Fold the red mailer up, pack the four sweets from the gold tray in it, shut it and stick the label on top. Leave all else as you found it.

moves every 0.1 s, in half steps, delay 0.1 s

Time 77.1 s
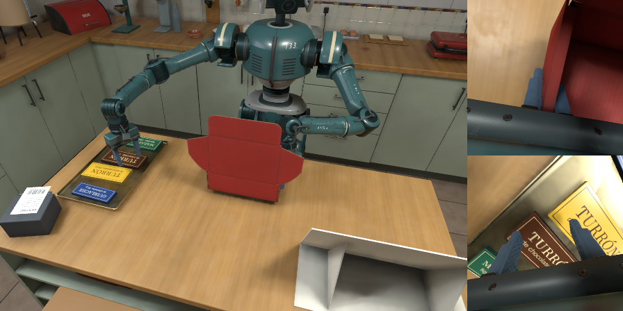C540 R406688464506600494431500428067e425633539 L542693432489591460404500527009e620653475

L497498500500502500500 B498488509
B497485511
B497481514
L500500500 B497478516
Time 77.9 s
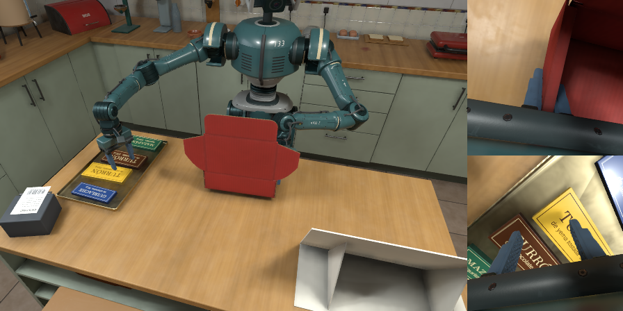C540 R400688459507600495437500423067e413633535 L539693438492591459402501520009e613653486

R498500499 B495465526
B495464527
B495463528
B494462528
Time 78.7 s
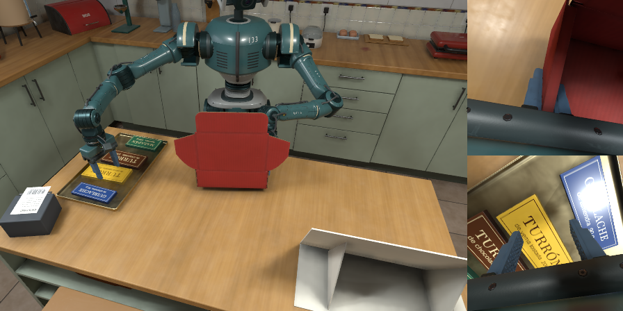C540 R390688447507600496450500413067e391632525 L531693449499591459400501504009e596653509

B495464527
B494465526
B495467525
B495469524
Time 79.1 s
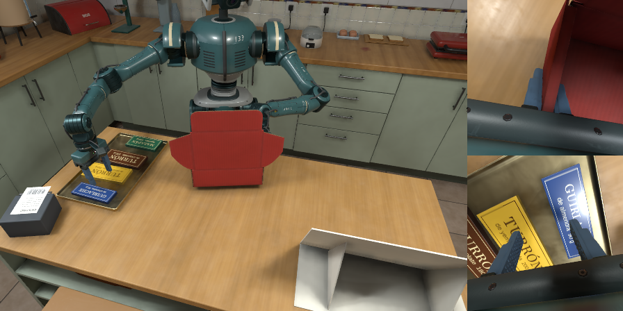C540 R386688441508600496458500409067e380632518 L526693454503591459400501495009e586653520

L500500500 B496471522
B496474519
B496477517
B497481514
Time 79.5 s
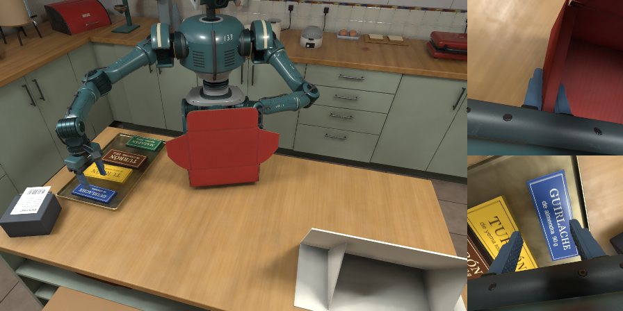C540 R384688436508600497463500407067e372632512 L522693458505591459401501489009e577653527

B498484512
B498488509
B498492507
B499496503
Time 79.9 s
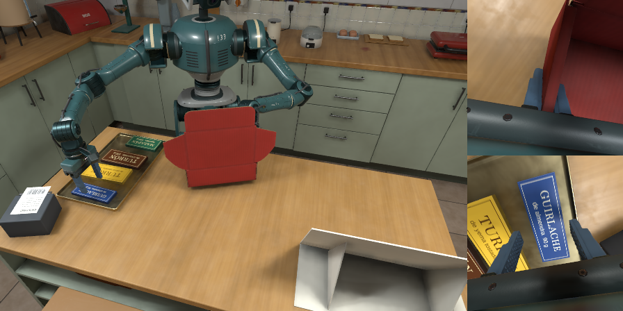C540 R382688432508600497467500406067e368632508 L519693460507591459401501485009e572653531

hold
hold
hold
hold
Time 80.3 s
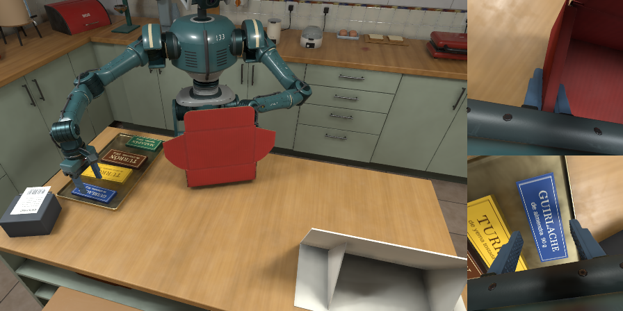C540 R382688432508600497468500405067e367633508 L519693461507591459401501484009e571653532

R498500503 L497514500
R496500505 L494528501
L496528502
L499518502499500502515
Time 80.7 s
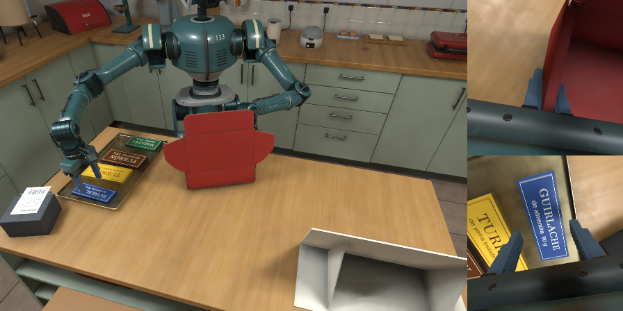C540 R381688432508600497468500405067e367633508 L518697461507591459401501484009e571654532

L500508500
R500500500
hold
L502500501
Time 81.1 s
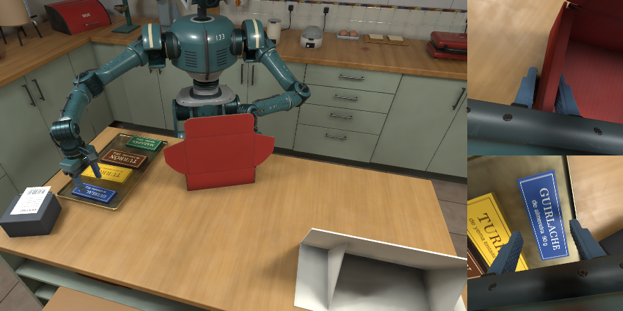C540 R381688432508600497468500405067e367633508 L518698461506591459401500484024e571655533

L500478507
L499450514
L497420520
L500402527500502500516
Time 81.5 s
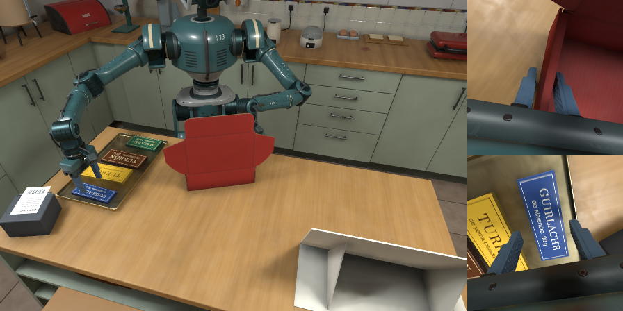C540 R381688432508600497468500405067e367633508 L518690463506591459401500484024e572654532

L512398531500514500500
L529402531502528501500e545452513
L548404533504542505500e562446533
L563408536505554506500
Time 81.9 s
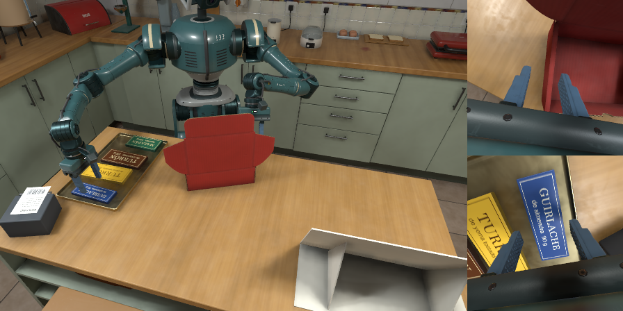C540 R381688432508600497468500405067e367633508 L522669469500591459400499499040e578646533

L569424538504556505500
L569442538504554505500
L572466538504548505500
L572486538504542505500
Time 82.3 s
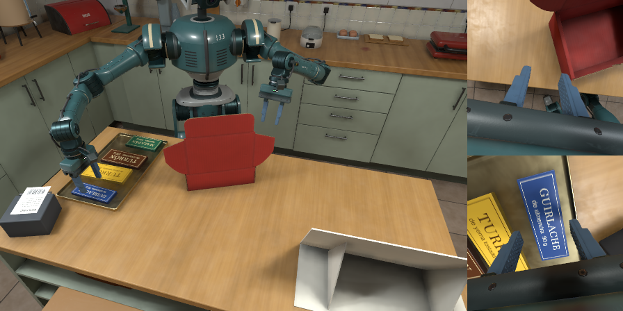C540 R381688432508600497468500405067e367632508 L537654478481592466408494538040e592636545

L562496533502534504500
L548498526500526503500
L525500513502516501500
hold
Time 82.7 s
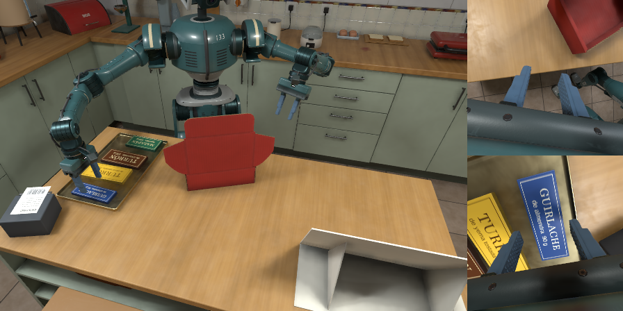C540 R381687432508600497468500405067e367632508 L549653484471592473419491558040e599634558

hold
hold
R497522500
R496544499500498500500
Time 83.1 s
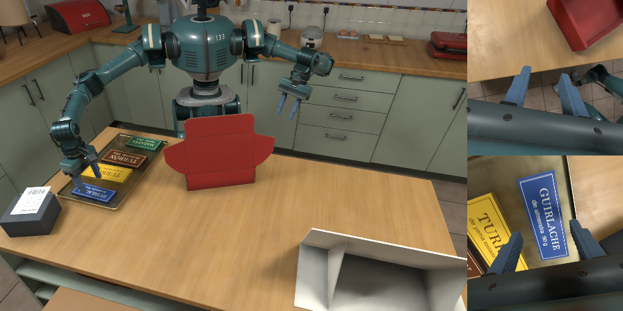C540 R381688432508600497468500405067e367632508 L549653484470592474420491559040e599633558

R496548499
R498538499
R499522502
R500510500500500500482
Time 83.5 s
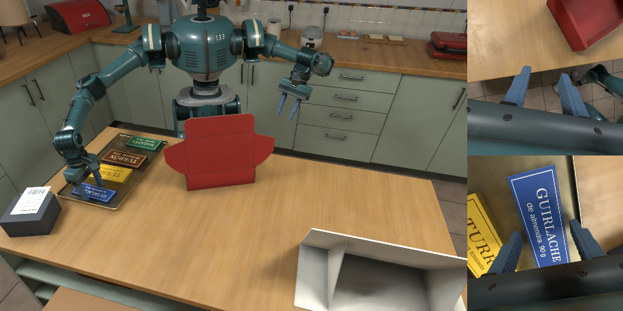C540 R381697432508600497469500405067e368636508 L549653484471592474420491559040e599633558

R500504500
hold
hold
R500496503
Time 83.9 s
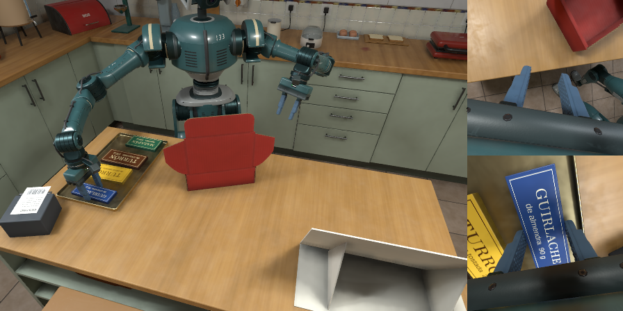C540 R381698432508600497469500405055e368636508 L549653484471592474419491559040e599633558

R504478508
R507460518
R518464540
R529480569
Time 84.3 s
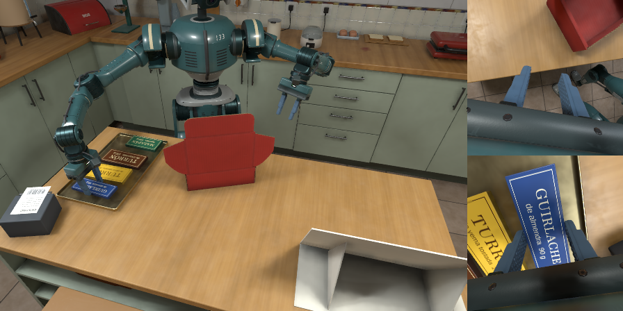C540 R382692435508600497469500405054e366635510 L549653484471592474419491559040e599634558

R540490594
R547494612
R551496617501498498500
R549496616e455476561
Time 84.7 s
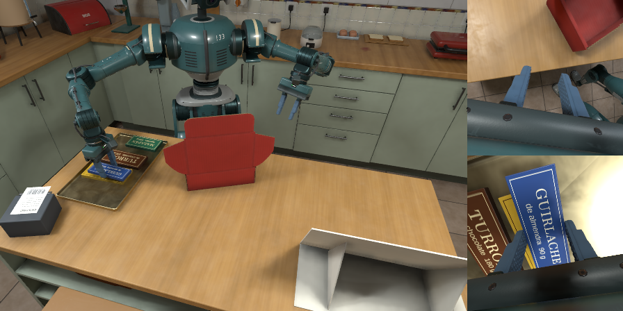C540 R391690456508600497469499405054e353634523 L549653484471592474420491559040e599634558

R544496602e466474550
R538496587
R531496570
R524498552
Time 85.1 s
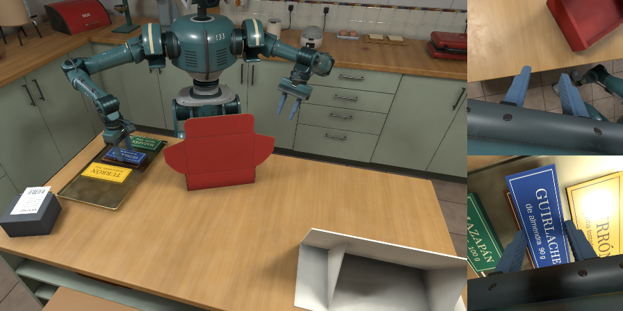C540 R400690477508600497469500405054e346629534 L549653484471592474420491559040e599633558

R511500528
R503500510
hold
hold
R512500534500498500500
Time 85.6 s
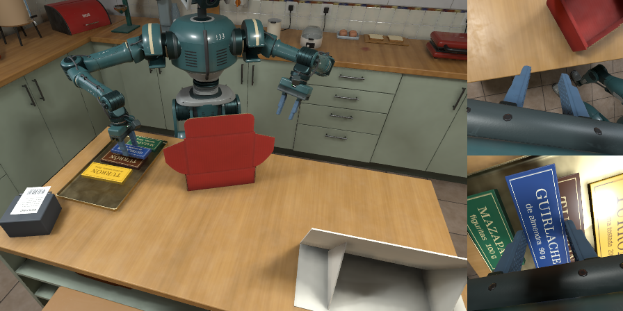C540 R402690483508600498469500405054e344628537 L549653484471592474419491559040e599633558

R522502571
R526504589500496500500
R526506586500496500500
R519516566
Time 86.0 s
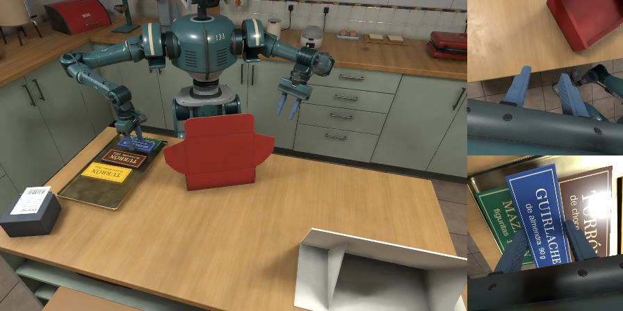C540 R406690495508600497471500404054e342625542 L549653484471592474419491559040e599633558

R510526540
R504522518
R501512506500500500510
R500504500500500500504
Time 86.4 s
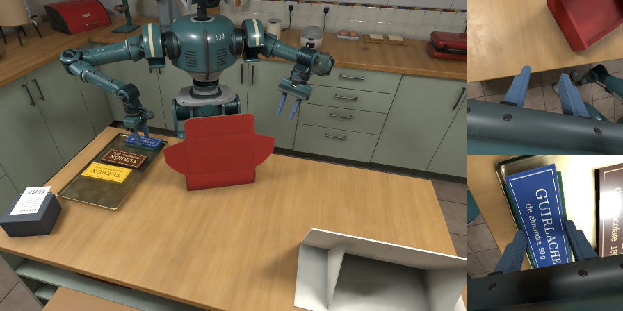C540 R408694505508600498472500404054e341624544 L549653484471592474419491559040e599633558

R500502500
R500510500
R500516500
R499512494
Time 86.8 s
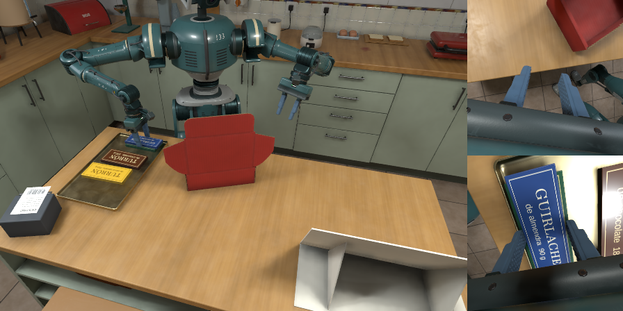C540 R408695505508600498472500404058e341624544 L549653484471592474419491559040e599633558

R498510489
R496510485
R495510484
R493510485
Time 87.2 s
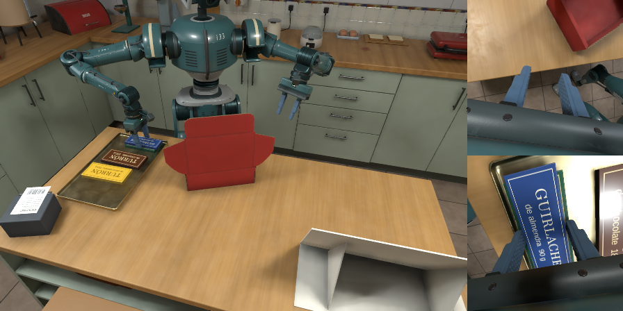C540 R408696503508600498472500404058e341625544 L549653484471592474419491559040e599633558

R495508486
R498500493
R498492496500500500522
R498488499
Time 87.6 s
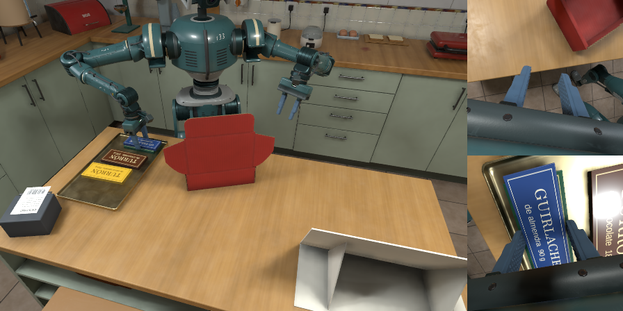C540 R408696502508600498472500404058e342625543 L549653484471592474419491559040e599633558

R500492500
hold
R501500498
hold
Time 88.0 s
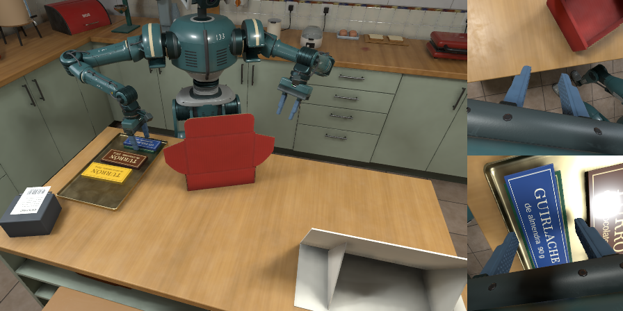C540 R407694501508600498472500404080e341625543 L549653484471592474419491559040e599633558

hold
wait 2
R500512500
R499522502
R499520502
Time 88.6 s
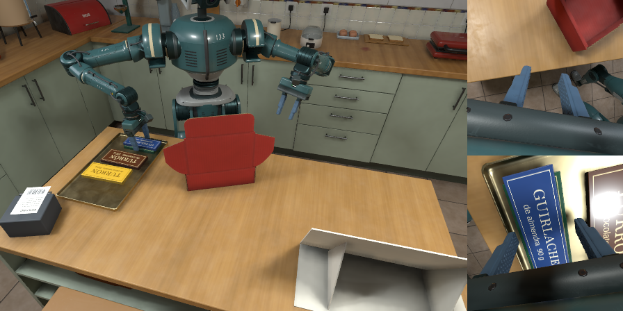C540 R408696501508600498472500404080e342625543 L549653484471592474419491559040e599633558

R500512500
hold
hold
R500500500500500500483
hold
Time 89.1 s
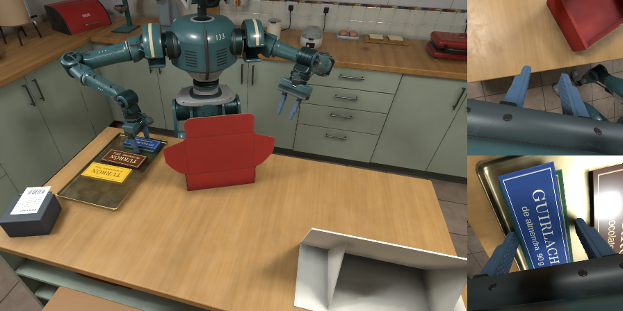C540 R408698501508600498472500404080e342626543 L549653484471592474419491559040e599633558

hold
hold
R498496499
R494476498498500499493
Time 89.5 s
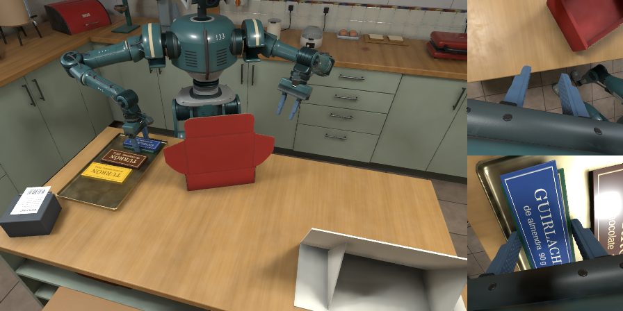C540 R408698501508600498472500404070e342626543 L549653484471592474419491559040e599633558

R488458496498500499504
R475458494500502500500
R466468492500506500500
R475484494
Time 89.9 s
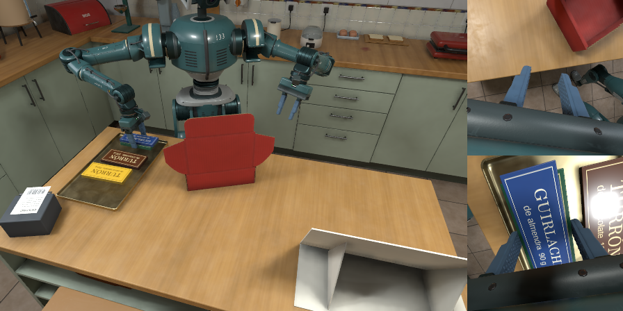C540 R405691501509600497471500404070e340622546 L549653484471592474419491559040e599633558

hold
hold
hold
hold
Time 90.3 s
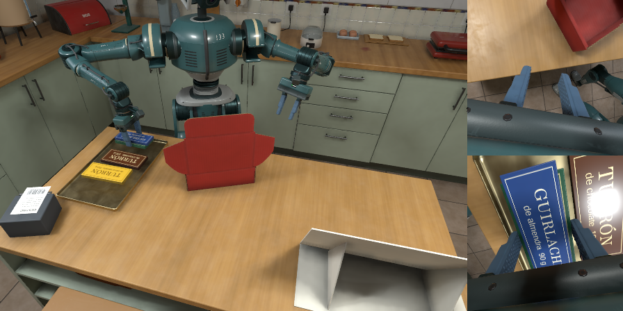C540 R401690500509600497469500405070e340620548 L549653484471592474419491559040e599633558

hold
R489500467
R479502435
R473502418500502500500
R475504422
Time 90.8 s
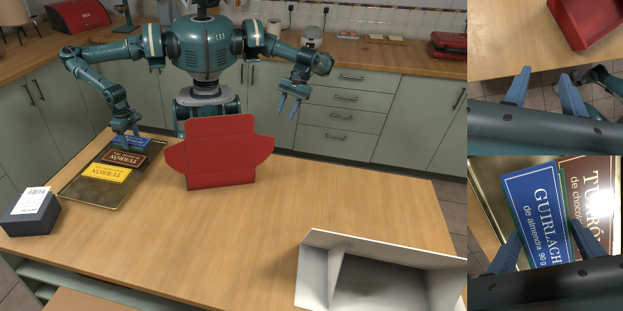C540 R399690493509600497469500405070e341622545 L549653484471592474419491559040e599633558

R481514444 L502500501
R488526466499500502500
R493522485
R498510496500500500515
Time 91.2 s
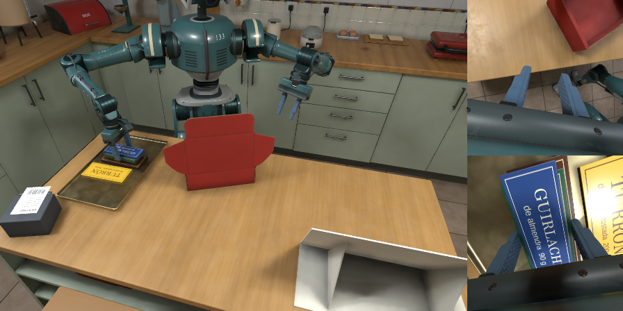C540 R395693480508600497469500405070e343627539 L549653484471592474419491559040e599633558

R500502500
hold
hold
R500502500
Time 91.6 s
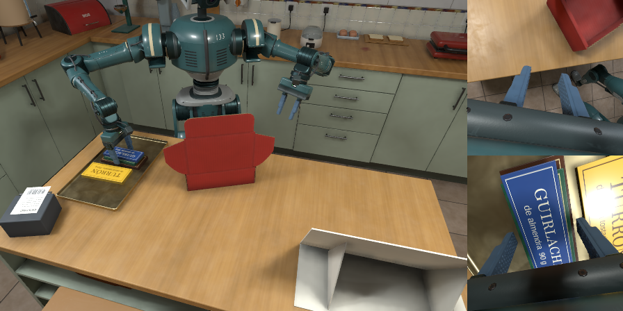C540 R395695480508600497469500405085e343628539 L549653484471592474419491559040e599633558

R499510502
R499518502
R500516500
R500510500
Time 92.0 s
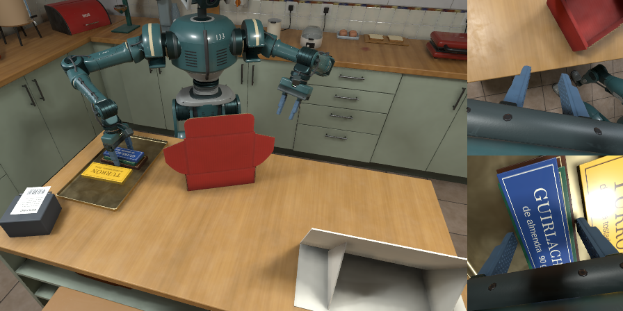C540 R395697480508600497469500405085e344628539 L549653484471592474419491559040e599633558

hold
R500502500
R500500500500500500482
hold
hold
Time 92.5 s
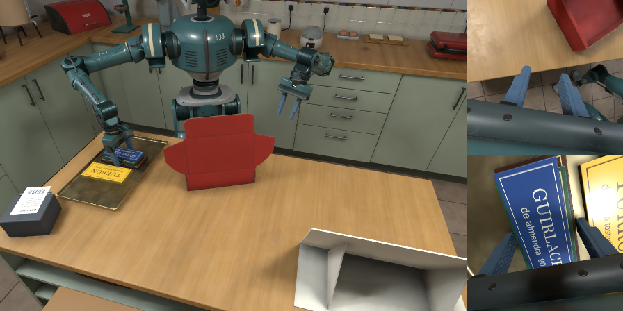C540 R395698480508600497469500405084e344629539 L549653484471592474419491559040e599633558

hold
R500496500
R497478500
R492458501
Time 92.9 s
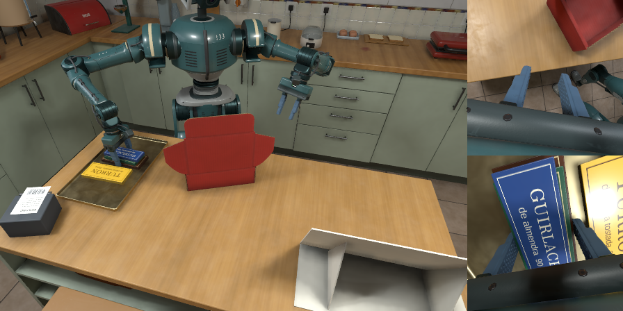C540 R395698480508600497469500405075e344629539 L549653484471592474419491559040e599633558

R479456502500494500500
R470466503500488500500
R479480502
hold
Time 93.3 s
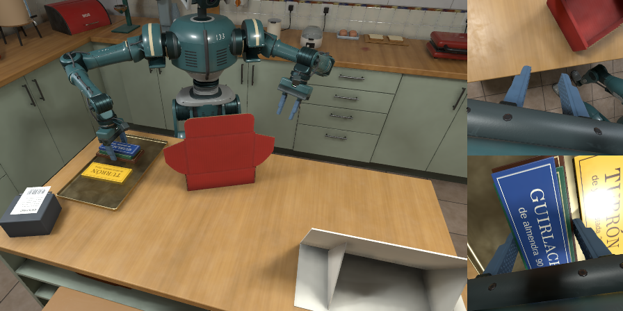C540 R391690480508600498473500404075e342625542 L549653484471592474419491559040e599633558

hold
hold
R490498466
R480500429e518520459
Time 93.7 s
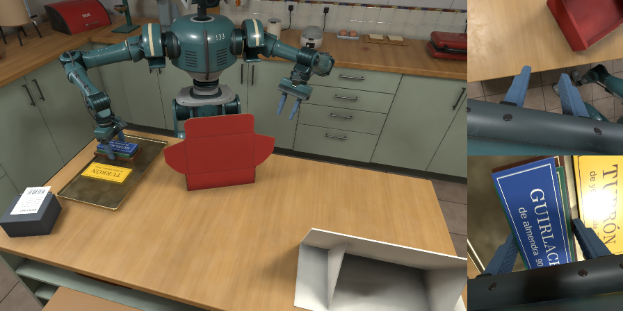C540 R390690480508600498474500404075e342624542 L549653484471592474419491559040e599633558

R479502410
R478504415
R485514437
R491524461
